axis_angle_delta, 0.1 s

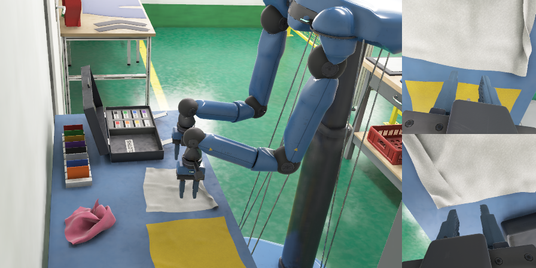R 423 -133 72, 3 -5 -100, 99 -11 3, 36. L 451 113 73, 4 4 -100, -99 11 -3, 36. Base. Camera 792 1426 1102, -23 -83 -50, -97 23 8

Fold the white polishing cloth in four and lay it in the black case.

right position: 0.6 0.1 0.0; rotation: 0.04 0.95 -0.32 2.2
left position: 0.7 -0.1 0.0; rotation: 0.17 0.97 -0.15 1.7
base: 0.0 0.0 0.0
